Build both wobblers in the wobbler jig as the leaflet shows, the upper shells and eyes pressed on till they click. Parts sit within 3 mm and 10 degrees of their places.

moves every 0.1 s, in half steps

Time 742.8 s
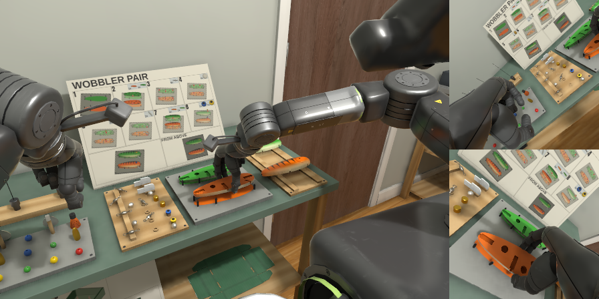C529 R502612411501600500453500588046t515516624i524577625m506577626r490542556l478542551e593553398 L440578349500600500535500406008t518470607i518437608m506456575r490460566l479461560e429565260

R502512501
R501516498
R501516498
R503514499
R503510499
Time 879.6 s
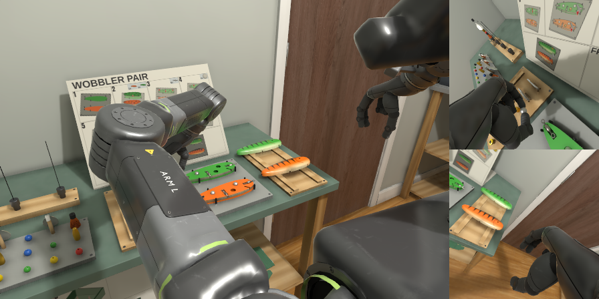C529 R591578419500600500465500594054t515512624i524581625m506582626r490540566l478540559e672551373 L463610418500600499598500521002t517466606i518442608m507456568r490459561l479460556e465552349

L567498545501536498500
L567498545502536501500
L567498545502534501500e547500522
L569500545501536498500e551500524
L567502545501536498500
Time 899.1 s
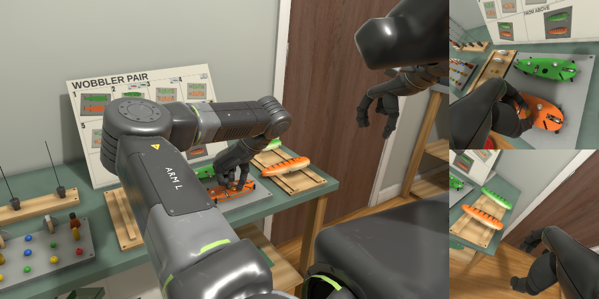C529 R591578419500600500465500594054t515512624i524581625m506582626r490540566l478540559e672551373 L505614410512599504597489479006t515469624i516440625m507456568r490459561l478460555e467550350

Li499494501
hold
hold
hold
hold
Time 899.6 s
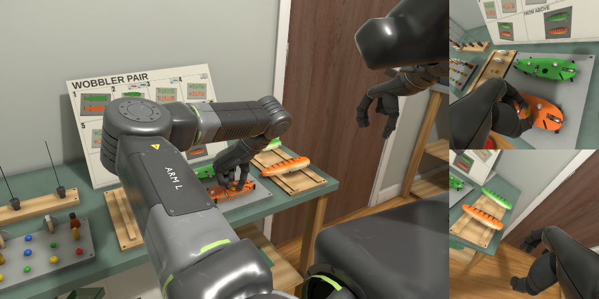C529 R591578419500600500465500594054t515512624i524581625m506582626r490540566l478540559e672551373 L505614410512599504597489479007t515469624i515438625m507456568r490459561l478460555e467550350

hold
hold
hold
hold
Li499495501
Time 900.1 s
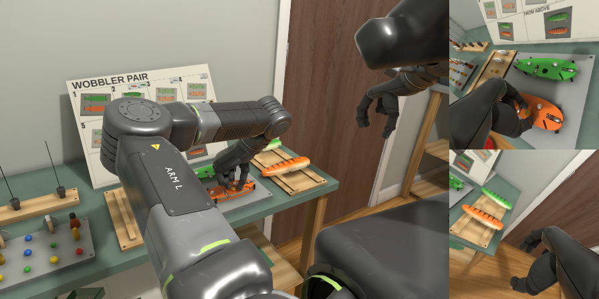C529 R591578419500600500465500594054t515512624i524581625m506582626r490540566l478540559e672551373 L505614410512599504597489479007t515469624i515438625m507456568r490459561l478460555e467550350

hold
hold
hold
hold
hold
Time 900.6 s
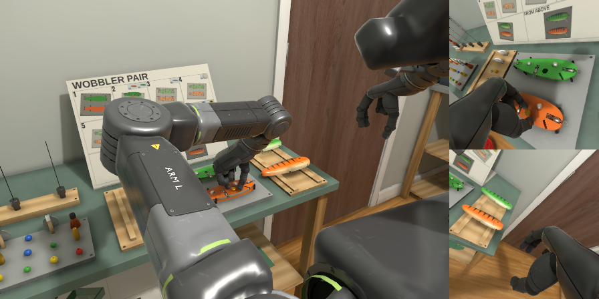C529 R591578419500600500465500594054t515512624i524581625m506582626r490540566l478540559e672551373 L505614410512599504597489479007t515469624i515438625m507456568r490459561l478460555e467550350

hold
L496486498t500501500i499493501
L488472497
L463464494501500503500i500498500m500500501r500500501l500500501
L436468490500500504500t500501500i500502499m500500502r500500502l500500502e467478471
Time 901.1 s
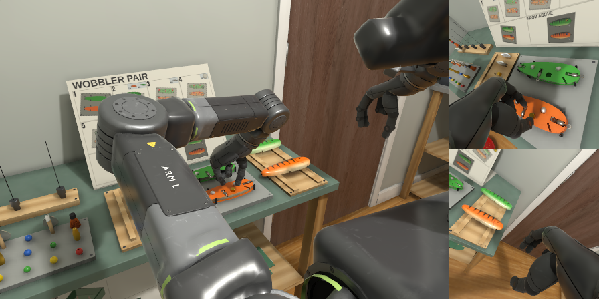C529 R591578419500600499465500594054t515512624i524581625m506582626r490540566l478540559e672551373 L503611410511599504597490479011t515470624i515432626m507456568r490459561l478460555e465548348

L415480489497500505500i500503499m500500505r500501503
L404490488497500505500r500501503l500500502
L400498487497500507500m499500502r500500502
L402498488497500507500i500501500m499500502r500500502e458502463
L400500487497500505500r500500502l501500501e460500462
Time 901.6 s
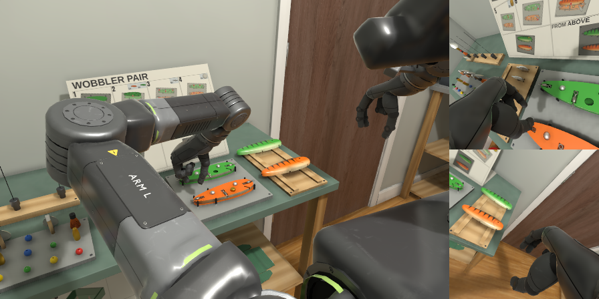C529 R591578419500600500465500594054t515512624i524581625m506582626r490540566l478540559e672551373 L477607407506600502598495479010t514471624i515435625m506457573r490460564l478460558e453547338

L402502488499500506500e462504463
L408510488499500506500l500501501e469506468
L421518490497500505500l500501501
L450522494
L478526496501500503500
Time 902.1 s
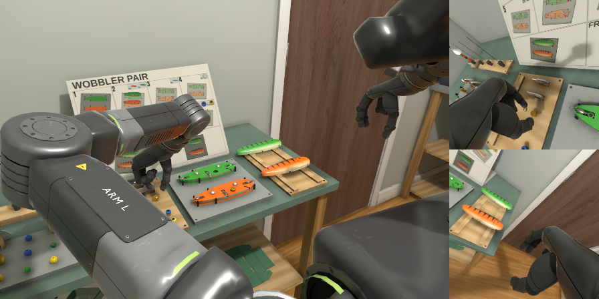C529 R590578419500600500465500594054t515512624i524581625m506582626r490540566l478540559e672551373 L456611405502600500598498479010t514471624i515435625m506457574r490460566l478461559e445549330

L495518497501500503500
hold
hold
hold
L501508498
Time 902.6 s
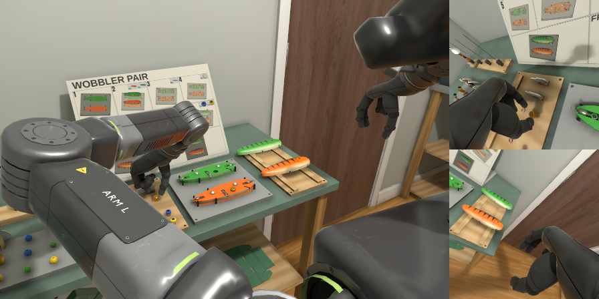C529 R591578419500600500465500594054t515512624i524581625m506582626r490540566l478540559e672551373 L456614405500600500598500479010t514471624i515435625m506457574r490460566l479461560e445550330

L501516498
L500520500
L500514500
hold
hold
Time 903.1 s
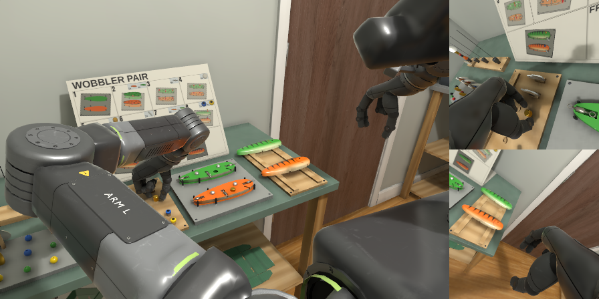C529 R591578419500600500465500594054t515512624i524581625m506582626r490540566l478540559e672551373 L456618406500600500598500479010t514471624i515435625m506457574r490460566l479461560e445552331

L499498497
L499500497500498500500
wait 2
Lt500495500i500504500
hold
Li500505500
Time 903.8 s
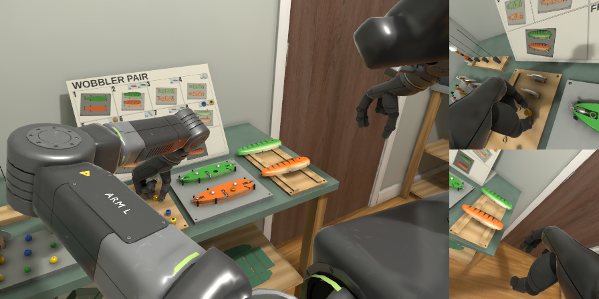C529 R591578419500600500465500594054t515512624i524581625m506582626r490540566l478540559e672551373 L456618405500600500598500480006t515468624i515437625m506457574r490460566l479461560e445552331

Lt501495500i501505500
Li501505500
Lt500499500i500502500
Lt500496498i500504498m500500499r500500499l500500499
L499498497m500500497r500500497l500500497
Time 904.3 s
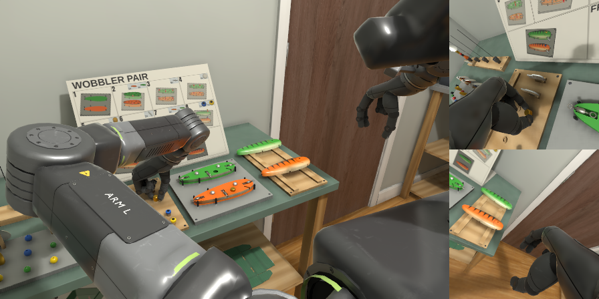C529 R591578419500600500465500594054t515512624i524581625m506582626r490540566l478540559e672551373 L456618405500600500598500480002t515466625i516440626m506457574r490460566l479461559e445552331

Lt501494498i501506498
Li501505499m500500497r500500497
Lm500500497r500499498l501499498
hold
hold
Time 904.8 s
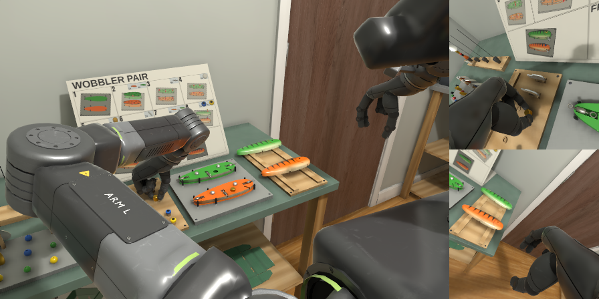C529 R591578419500600500465500594054t515512624i524581625m506582626r490540566l478540559e672551373 L456618405500600500598500480002t515465624i516441625m506456569r490459562l479460556e445552331

L499486497
L503472499m500500499r499499499
L511456505
L524446515
L548452535e540476536
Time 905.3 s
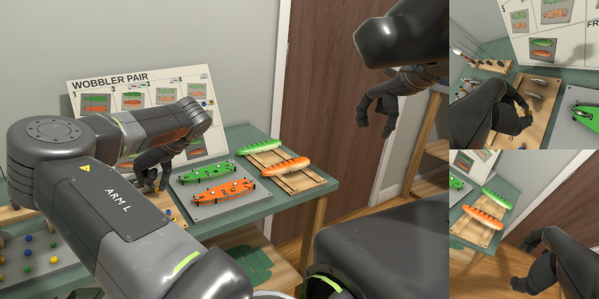C529 R590578419500600500465500594054t515512624i524581625m506582626r490540566l478540559e672551373 L458610407500600500598500480002t515465624i516441625m506456568r490459561l479460555e447549332

L569470550e561486559
L582486560e573496567
L582494560e577506567
L583500558e581510562
L579500557e584514557
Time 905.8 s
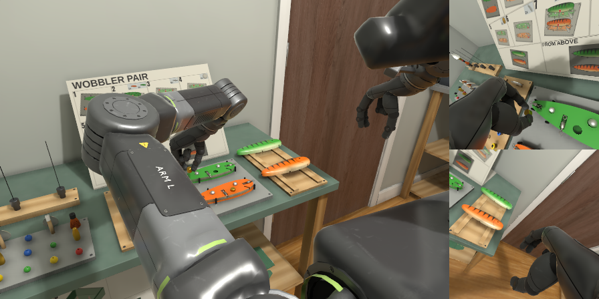C529 R591578419500600499465501594054t515512624i524581625m506582626r490540566l478540559e672551373 L478606422500600499598499480002t515465624i516441625m506456568r490459561l479460555e465548348

L575504552e585516550
L567512546
L545520532
L522522515
L504516502
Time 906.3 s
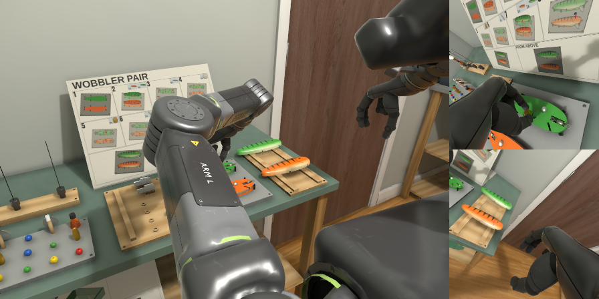C529 R591578419500600500465500594054t515512624i524581625m506582626r490540566l478540559e672551373 L493610433500600499598500480002t515465624i516441625m506456568r490459561l479460555e481553357

hold
L499498497
hold
hold
L501504498501502503500
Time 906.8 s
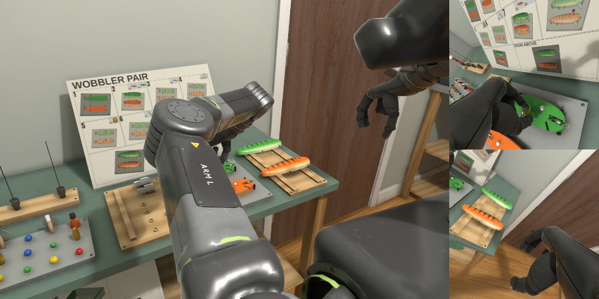C529 R591578419500600500465500594054t515512624i524581625m506582626r490540566l478540559e672551373 L493611433500600500598500480002t515465624i516441625m506456568r490459561l479460555e481553357

L502512496
L502514496501500503500
L499510497
hold
hold
